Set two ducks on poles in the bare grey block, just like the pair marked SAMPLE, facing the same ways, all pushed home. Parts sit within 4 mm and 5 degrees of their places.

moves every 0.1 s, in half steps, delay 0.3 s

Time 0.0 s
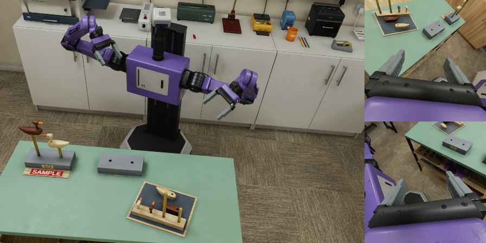C543 R433740612558559444430502429094e359762690 L553747537429558460441483579094e612777611

hold
R500496500 L500496500
R500490500e500490500 L500488500e500490500
R500478500e500478500 L500478500e500478500
R500464500e499464502 L500466500e502464501
R499454502e500454500 L500454500e500454500
R500444500e501446498 L500442500e499446497
R500440500e502444497 L500440500e498444496
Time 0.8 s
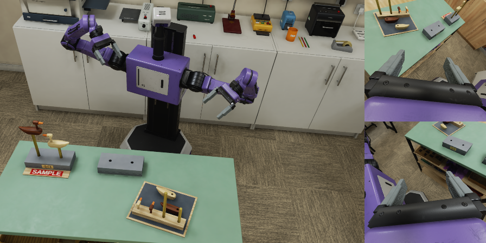C543 R433738612558559444430502429094e359761690 L553745537429558460441483579094e612775611

R500444500e501446498 L500444500e499448497
R500448500e501450498 L500448500e500450500
R500452500e500452500 L499450502e500452500
R500454500e500454500 L499452502e500452500
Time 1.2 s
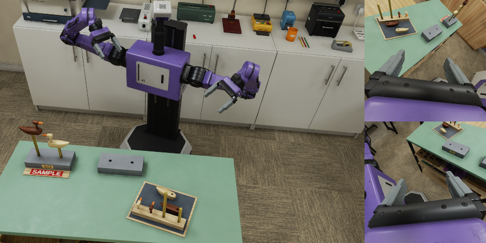C543 R433728612558559444430502429094e359751690 L553735537429558460441483579094e612766611

R500452500e500452500 L500452500e500452500
R500452500e500452500 L500454500e502452501
R500450500e500450500 L500452500e502452501
R500450500e500450500 L500450500e500450500
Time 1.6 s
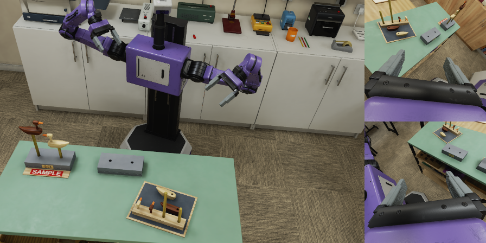C543 R433719612558559444430502429094e359742689 L553726537429558460441483579094e612757611

R500450500e500450500 L500448500e500450500
R500450500e500450500 L500448500e500450500
R500452500e500452500 L500450500e500452500
R500452500e500454500 L500452500e500452500
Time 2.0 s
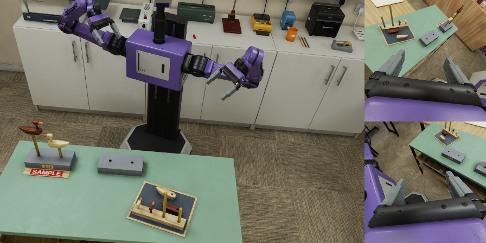C543 R433710612558559444430502429094e359733689 L553717537429558460441483579094e612748611

R500454500e499454502 L500456500e502454501
R500452500e499452502 L500454500e502452501
R500450500e499450502 L500450500e500450500
R499450502e500450500 L500450500e500450500
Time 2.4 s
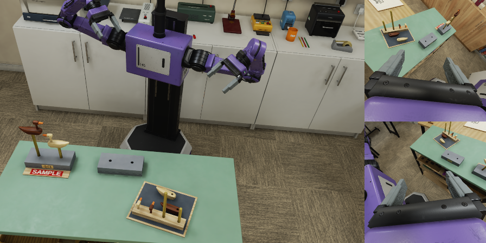C543 R433701612558559444430502429094e359724689 L553708537429558460441483579094e612739611

R500456500e499454502 L499456502e501454503
R500466500e498462503 L500466500e504462505
R500480500e498476503 L500478500e502474504
hold
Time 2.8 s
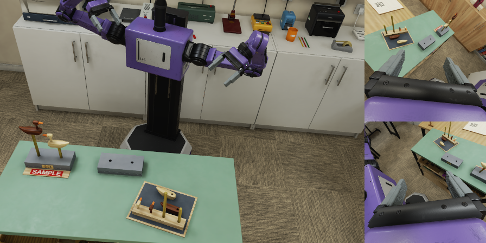C543 R433692612558559444430502429094e359715689 L553699537429558460441483579094e612730611

hold
R500498500
hold
hold
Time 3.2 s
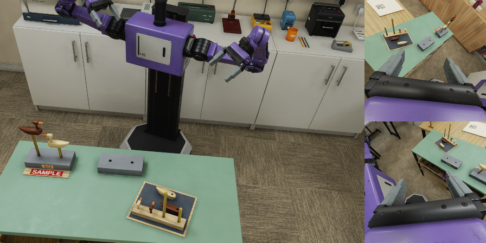C543 R433688612558559444430502429094e359710690 L553695537429558460441483579094e612725611

hold
B502500500
B511500500
B526500500
B541500500
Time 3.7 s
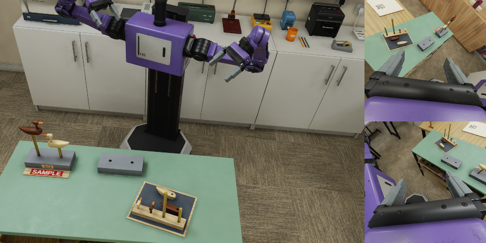C543 R433688612558559444430502429094e359710690 L553694537429558460441483579094e612725611

B552500501
B558500501
B560500501
B558500501
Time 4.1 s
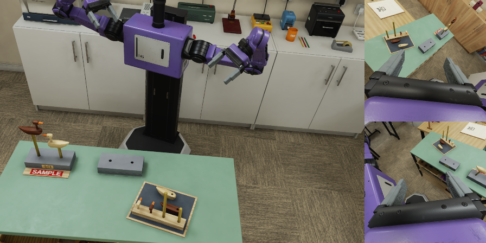C543 R430687604558559444430501429094e356710681 L551694529429558460441483579094e609725602

B551500501
B539500500
B525500500
hold
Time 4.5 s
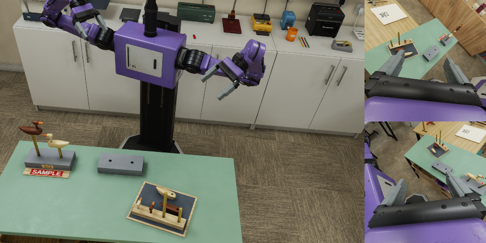C543 R422688579558559444430502429094e348710657 L542695504429558460441483579094e601725579

hold
hold
hold
hold
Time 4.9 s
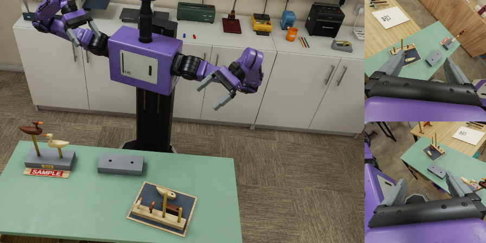C543 R418688567558559445430502429094e344710646 L538695492429559460441482579094e598724568

hold
hold
hold
L499506494501498498460
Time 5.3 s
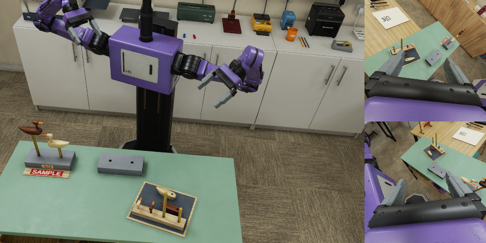C543 R418687568558559444430502429094e344710646 L539694494429558460441483579094e598725568

L495518481500498496460
L490538463501496494460
L488554450502494492489
L486570439504492490500
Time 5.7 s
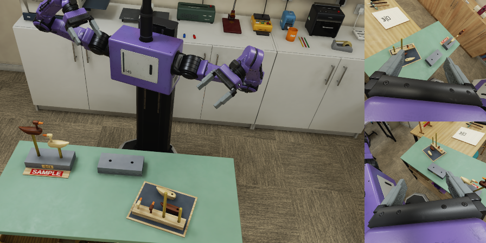C543 R418687569558559444430502429094e344710646 L539695494430558460441483579086e598724568

L484582434503490488500
L484590431503490488500
L485592432503490488500
L487592433503490488500
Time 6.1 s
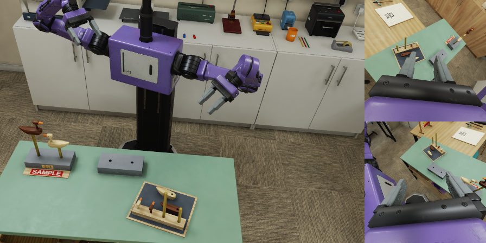C543 R418687568558559444430502429094e344710646 L537703485434562458437484576044e597724567

L486592435503490488500
L486594435504490486500
L484594434504490486500
L484594434504490486500
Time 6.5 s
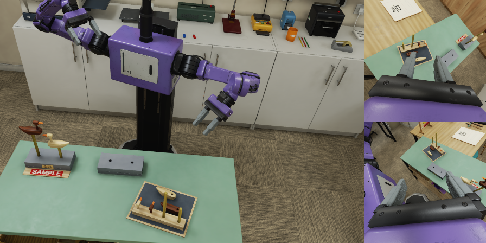C543 R418687568558559444430502429094e344710646 L534720473441568456432488572044e596723564

L484594434505488489500
L486592435505488489500
L485592437505490489500
L485594437505490489500
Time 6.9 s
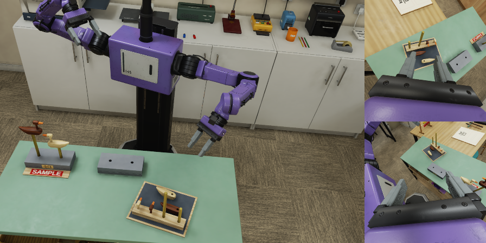C543 R418687568558559444430502429094e344710646 L532737461450574456427492568044e593720559

L485594437505490489500
L485594437506490487500
L484592438504490486500
L485586444505490489500
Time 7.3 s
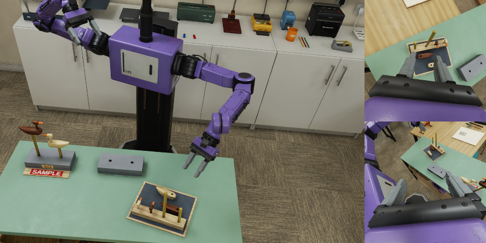C543 R418687568558559444430502429094e344710646 L529754449458579456423494563044e586717550

L487576452504490490500
L490554463
L493536477500496496500
L496516488
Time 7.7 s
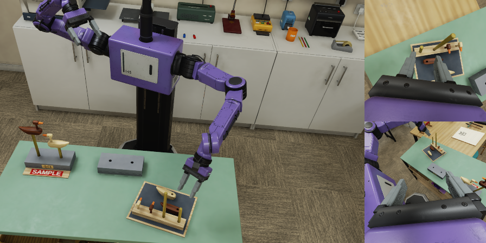C543 R418687568558559444430502429094e344710646 L526771438467584457419498558044e576717540

hold
hold
L500500500
hold
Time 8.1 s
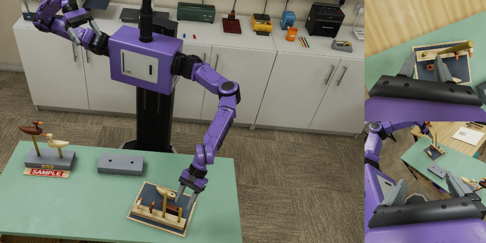C543 R418687568558559444430502429094e344710646 L525779433471585457417500556044e569719535

hold
L498506496
L497512493
L491522488
L490530482
L487536480
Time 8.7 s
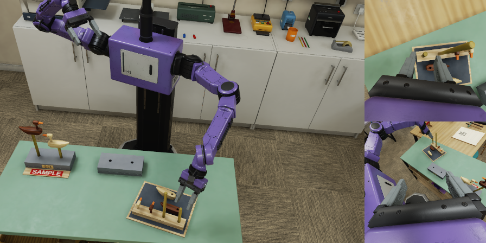C543 R418687568558559444430502429094e344710646 L525779433471585457417500556044e569719535

L488538478500498500500
L487530483
L491520488
L497510493
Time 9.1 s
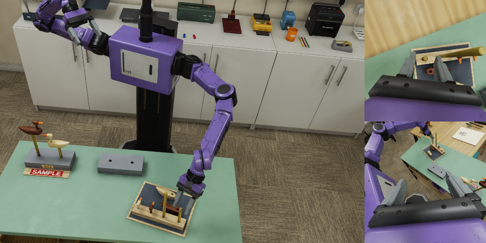C543 R418687568558559444430502429094e344710646 L523784430471586457417500556044e565722532

hold
L500500500
L500498500500500500460
L500498500500500500460
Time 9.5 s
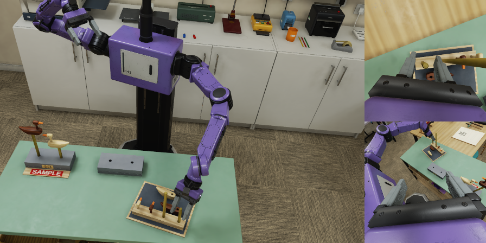C543 R418687568558559444430502429094e344710646 L521789427471586457417500555044e561724530

L500500500500500500461
hold
hold
hold
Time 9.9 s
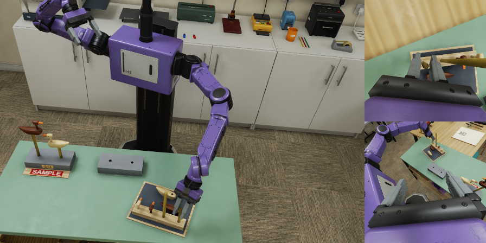C543 R418687568558559444430502429094e344710646 L522789427471586457417500555011e561724530

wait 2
L500492500
L500482500
L500466500
L500452504
L499442516500502500500
L499440532
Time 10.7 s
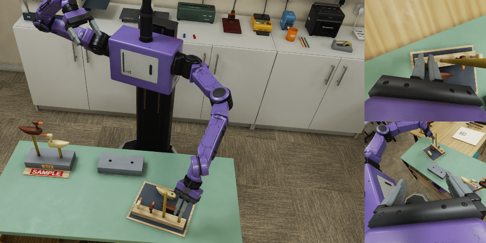C543 R418687568558559444430502429094e344710646 L521788427471585457417500555011e561724530

L493450554500504500500
L481462573500506500500
L467476588501508498500
L452484593503508499500
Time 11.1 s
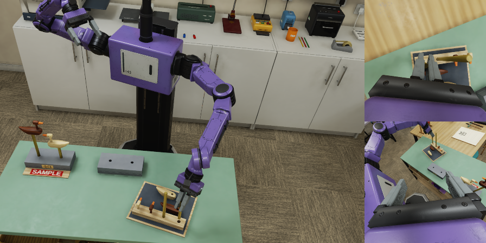C543 R418688568558559444430502429094e344710646 L521778430471585457417500556011e565719532

L440492594502508501500
L432496592502508501500
L427498589502508501500
L424498585502508501500e509500508
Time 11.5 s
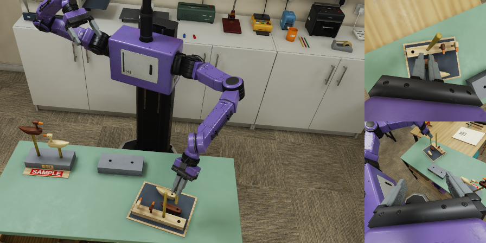C543 R418687568558559444430502429094e344710646 L516773444470585457419501559011e575715539

L423500584500508500500
L422502581500508500500
L419500579500508500500
L418502576502508501500
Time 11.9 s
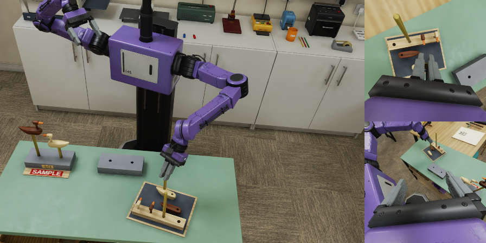C543 R418687568558559444430502429094e344710646 L503772460468585459422500562011e578714543

L414502574500508500500
L415504572500508500500
L412504570500508500500
L411504568502508501500
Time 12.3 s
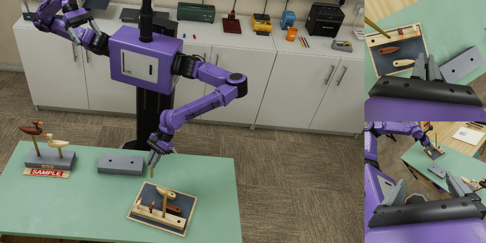C543 R418687568558559444430502429094e344710646 L489772474466585461425500566011e577712542

L408506566502508501500
L407508563500508500500
L404510556500508500500
L403512546499508502500
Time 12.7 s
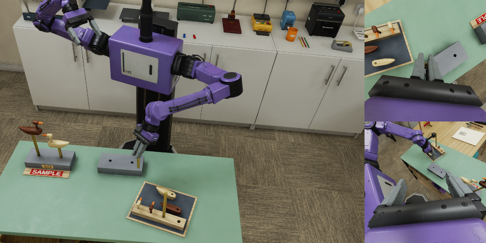C543 R418687568558559444430502429094e344710646 L473773487464585462428500569011e569709537

L406514534
L416516521499506502500
L435514510
L457512502500504500500
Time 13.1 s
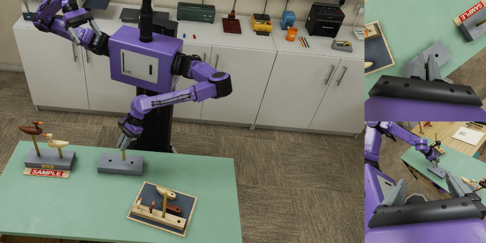C543 R418687568558559444430502429094e344710646 L455775497463586464431500573011e556706531

L477506500
hold
L498498499
L501498498
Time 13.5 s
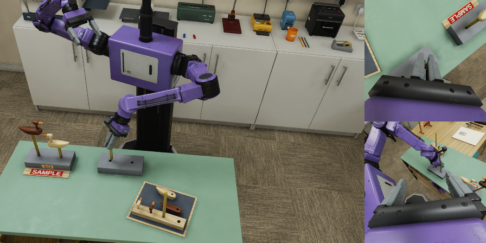C543 R418688568558559444430502429094e344710646 L442777500462585465433501575011e543706528

hold
hold
hold
L502506501
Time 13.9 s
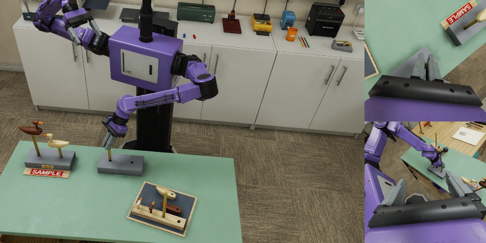C543 R418687568558559444430502429094e344710646 L441778499461585465434500575011e542706527

L502512501
L502516501
L500514500
L500512500
L500512500
L500516500
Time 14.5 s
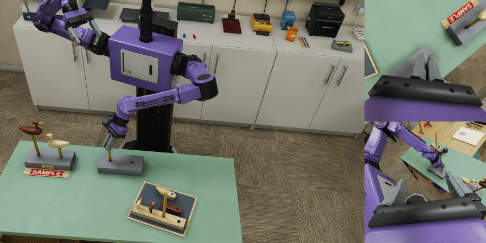C543 R418687568558559444430502429094e344710646 L441779500461585465434500575011e542707527

L500520500
L501522498501500498500
L503522499500500496500
L502518501
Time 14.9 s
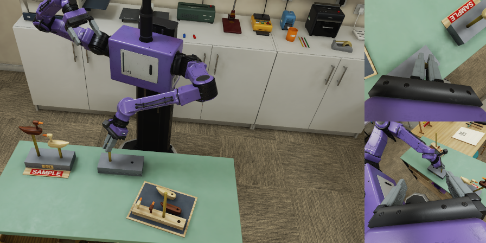C543 R418687568558559444430502429094e344710646 L441782500461585465434500575011e542708527

L502516501
L502512501
L503510499
hold
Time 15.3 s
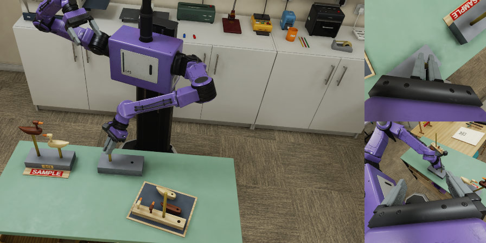C543 R418687568558559444430502429094e344710646 L441785499462586465434501575011e541709526

L502504501499500497500
hold
hold
hold
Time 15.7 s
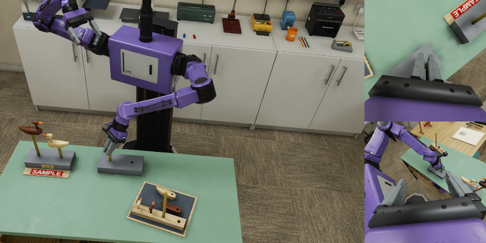C543 R418687569558559444430502429094e344710646 L441787499462586466434501575011e540710526

L503504499501500498533
hold
hold
hold
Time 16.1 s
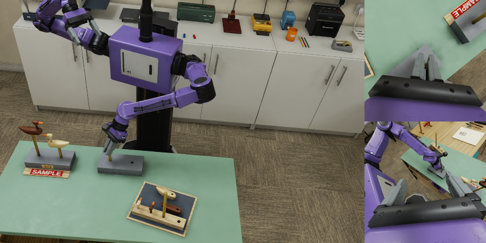C543 R418687569558559444430502429094e344710646 L441787500463586465434502575011e540710526

hold
L502492504
L507482507
L516466512500502500500
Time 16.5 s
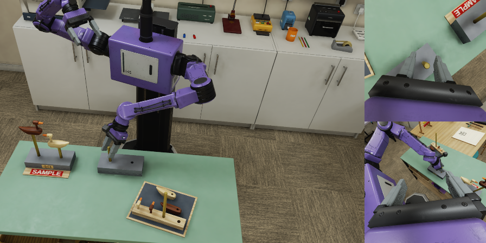C543 R418687568558559444430502429094e344710646 L441787499463586466434502575044e540710526

L526452518500504500500
L539444517501508498500
L550444510501516498500
L562458494504524498500
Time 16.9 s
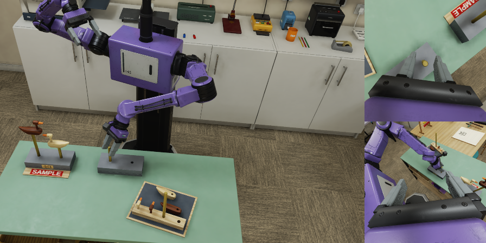C543 R418687568558559444430502429094e344710646 L443785501463586466434502575044e542708527

L573476481505530496500
L579496467504536493500
L582508459503538495500
L581516452503538495500
